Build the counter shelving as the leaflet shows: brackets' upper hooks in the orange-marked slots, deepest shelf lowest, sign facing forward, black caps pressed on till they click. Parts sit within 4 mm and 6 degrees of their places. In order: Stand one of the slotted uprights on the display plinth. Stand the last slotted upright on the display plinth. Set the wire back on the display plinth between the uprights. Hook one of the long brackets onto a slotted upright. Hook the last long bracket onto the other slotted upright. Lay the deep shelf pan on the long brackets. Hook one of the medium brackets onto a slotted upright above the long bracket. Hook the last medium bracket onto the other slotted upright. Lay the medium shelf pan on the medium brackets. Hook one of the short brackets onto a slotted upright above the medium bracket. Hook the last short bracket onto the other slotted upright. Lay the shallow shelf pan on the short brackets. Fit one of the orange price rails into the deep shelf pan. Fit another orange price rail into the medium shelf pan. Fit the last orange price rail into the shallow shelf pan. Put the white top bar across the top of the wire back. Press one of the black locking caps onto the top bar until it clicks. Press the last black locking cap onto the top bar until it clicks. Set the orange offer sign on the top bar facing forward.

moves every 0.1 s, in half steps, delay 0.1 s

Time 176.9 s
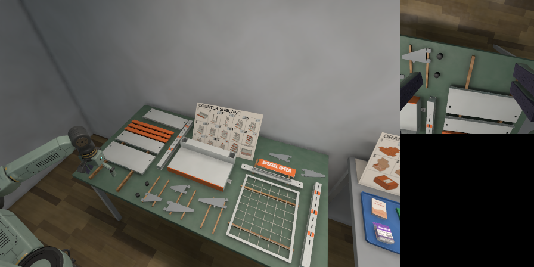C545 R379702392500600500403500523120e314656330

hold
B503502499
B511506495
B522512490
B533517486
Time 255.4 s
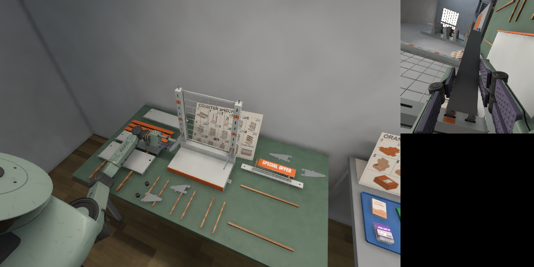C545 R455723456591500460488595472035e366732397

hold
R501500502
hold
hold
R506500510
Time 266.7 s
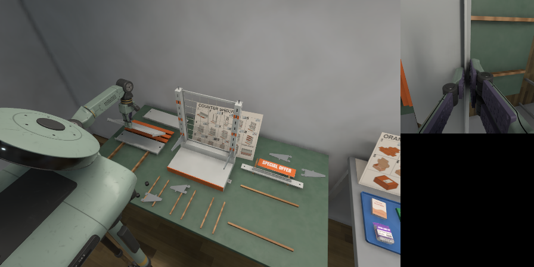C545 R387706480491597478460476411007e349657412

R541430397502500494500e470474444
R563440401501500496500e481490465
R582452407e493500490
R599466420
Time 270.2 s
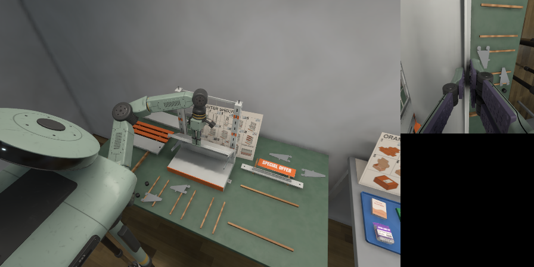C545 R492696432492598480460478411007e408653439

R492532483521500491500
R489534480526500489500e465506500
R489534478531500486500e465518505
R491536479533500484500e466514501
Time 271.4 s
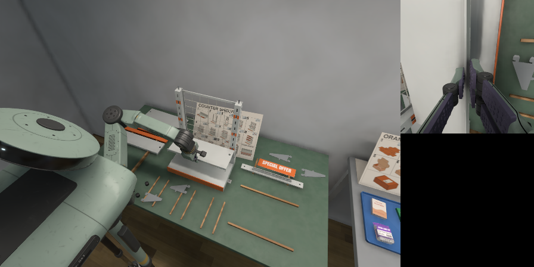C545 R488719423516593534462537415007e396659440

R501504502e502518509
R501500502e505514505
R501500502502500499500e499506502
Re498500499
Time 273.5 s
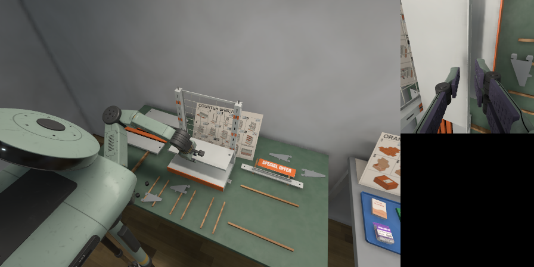C545 R487708420517592536463539416026e396657439

R500470500
R500484500
hold
hold
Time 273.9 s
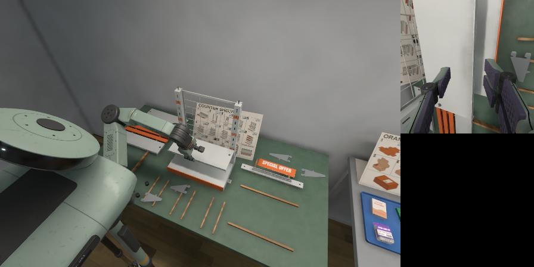C545 R487703420517592536463539416057e396655438

hold
B500499500
B500497500
B501493500
B501488500
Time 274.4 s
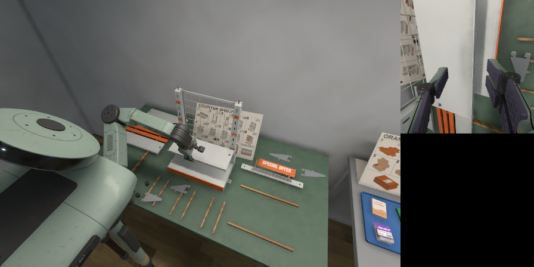C545 R487703420517592536463539416057e397655438

B502484500
B503481500
B503478500
B504474500
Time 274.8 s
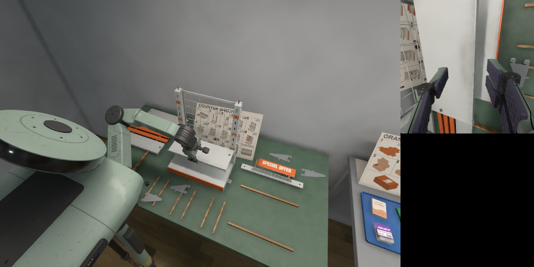C545 R494703418517592536463539416057e404655436

B504470500
B505467500
B505465500
B505463500
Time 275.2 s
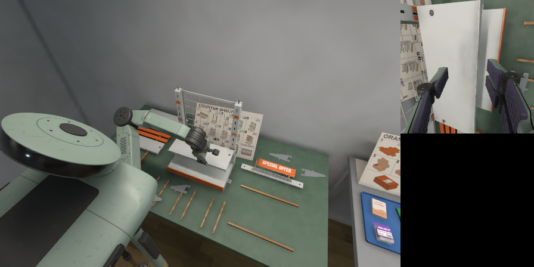C545 R506703414517592536463539416057e417655432

B506461500
B506458500
B506457500
B506456500
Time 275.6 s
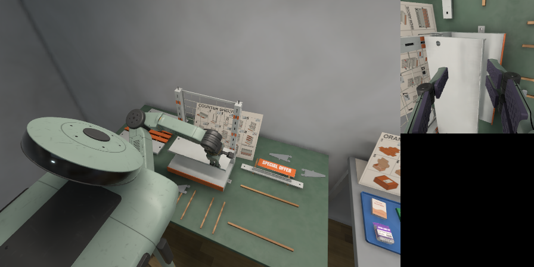C545 R523703409517592536463539416057e434655427

B507455500
B507453500
B507454500
B507454500
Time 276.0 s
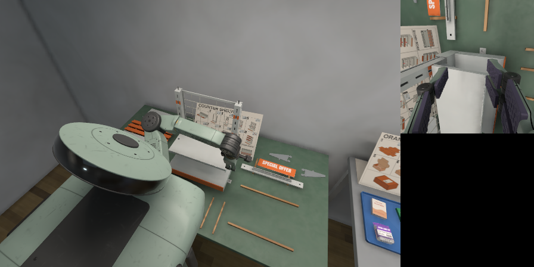C545 R541703404517592536463539416057e453655422

B506455500
B506456500
B506456500
B506458500
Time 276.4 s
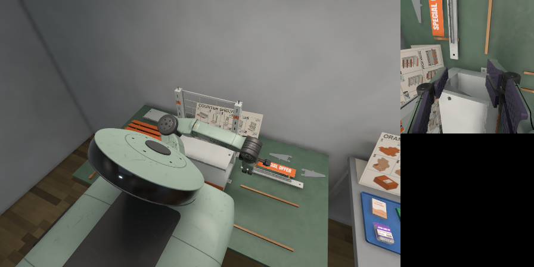C545 R559703399517592536463539416057e471655416

B506459500
B506461501
B506464501
B505467500
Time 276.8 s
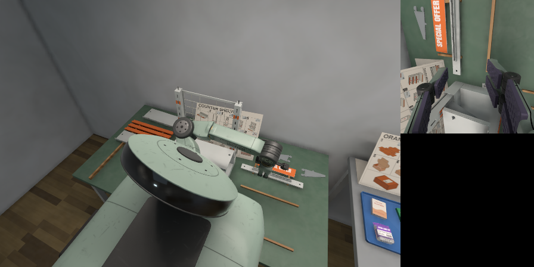C545 R576703394517592536463539416057e487655412

B504469500
B504472500
B503476500
B503480500
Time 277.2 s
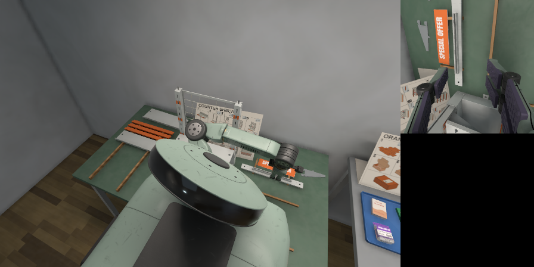C545 R588703390517592536463539416057e498655408

B502483500
B502487500
B501491500
hold
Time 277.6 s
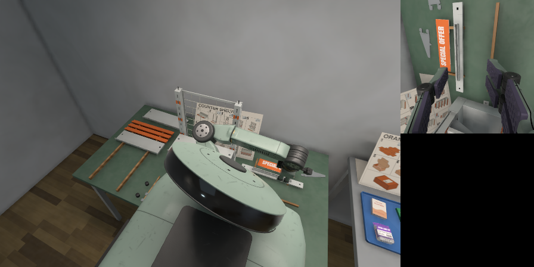C545 R594703388517592536463539416057e504655407

hold
hold
hold
hold
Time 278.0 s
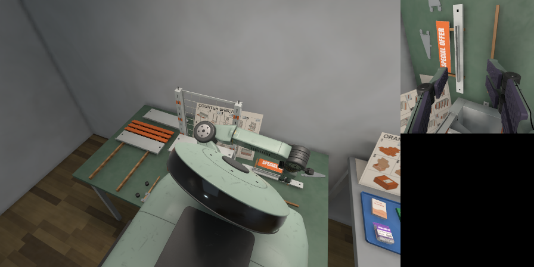C545 R594703388517592536463539416057e504655407

R502506507497490497500
R505510518495478495500
R508514525492470492500
R510518530491464489500
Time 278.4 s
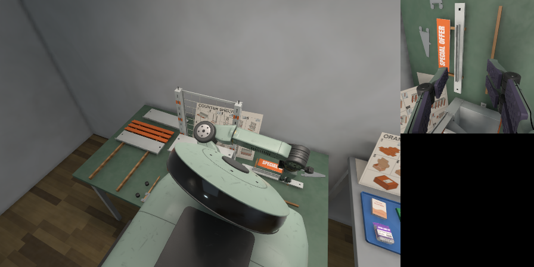C545 R595704391515592535473538412057e504655407

R511524536489454489500
R513526543487444486500
R515530550486438484500
R516530552486436484500
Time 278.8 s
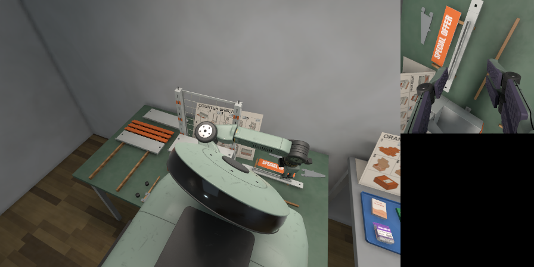C545 R598709399512594532509531405057e505658408

R516532552486434484500
R517532550486434484500
R516532552486434484500e511528511
R516530552488434484500
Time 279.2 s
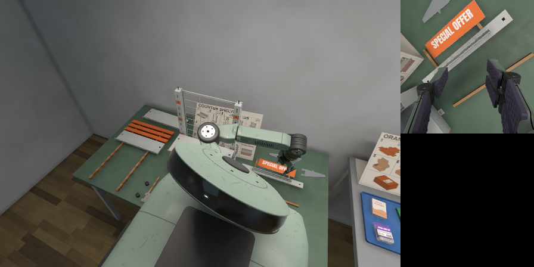C545 R601716410509596526555517418057e507662410

R516532552487432486500
R517532550487432486500
R516532552489432487500
R516530552489434489500
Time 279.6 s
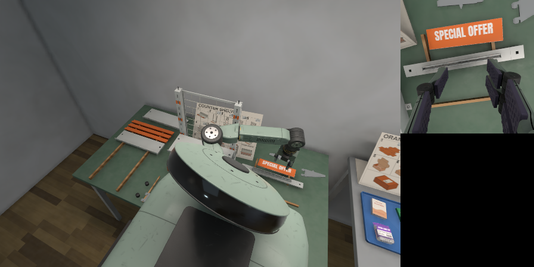C545 R605723421507598520589503454057e511667412

R516530552490432491500
R516532552490432491500
R517532550491432493500
R517530550491432493500
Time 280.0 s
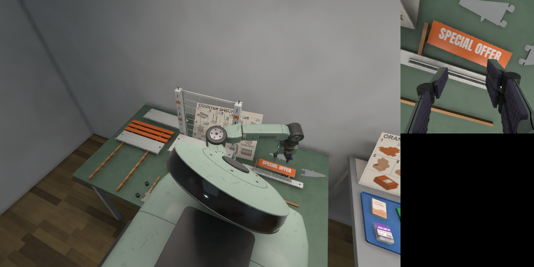C545 R608730432504599515600495502057e517671413

R516532552491432493500
R516532552493432496500
R516532552493430496500
R517532550493432496500
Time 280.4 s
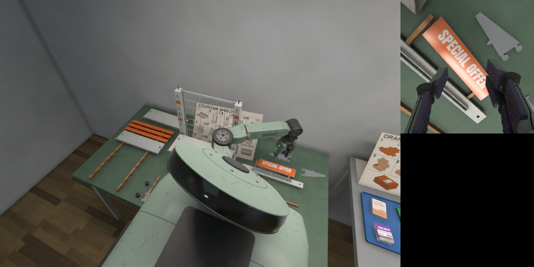C545 R612736443501600510586494551057e525675414

R517530550493434496500
R517530550492434498500
R514528546494438498500
R512524539496448499500
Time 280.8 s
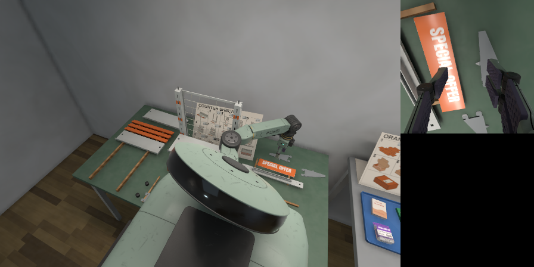C545 R615743454499600503552498585057e535680414

R510518532496456499500
R509514526498468499500
R507512521498474499500
R506510516498480499500
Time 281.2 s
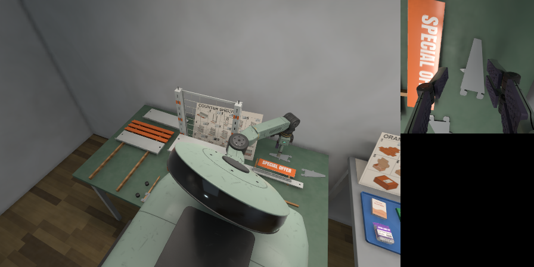C545 R618747460499600500525500597057e542683412

R504506507501488498500
R501502502
hold
hold
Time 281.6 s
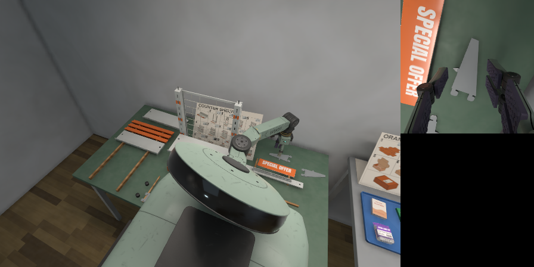C545 R618748462500600500517500599057e542684412

R501518502
R501538502
R501546502
R501542502
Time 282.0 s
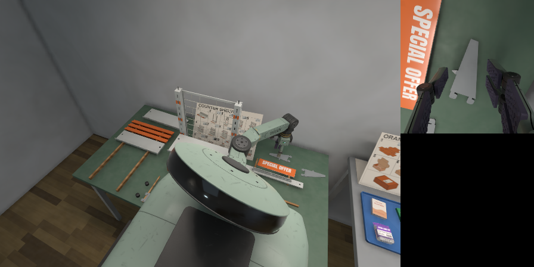C545 R618753462500600500517500599057e543687412

R499534502
R500526500
R501516498
R501506498500502500465
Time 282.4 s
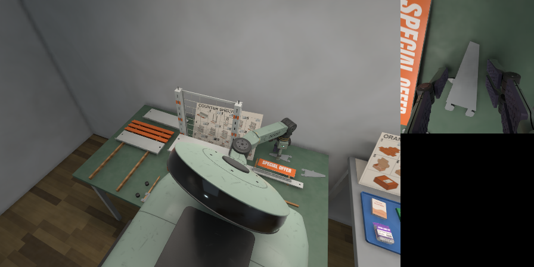C545 R618759462500600500517500599057e543690412

hold
R500498500500500500500
hold
hold
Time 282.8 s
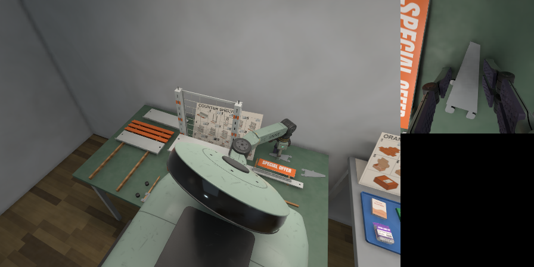C545 R618760462500600500518500598038e543690412

hold
hold
hold
hold
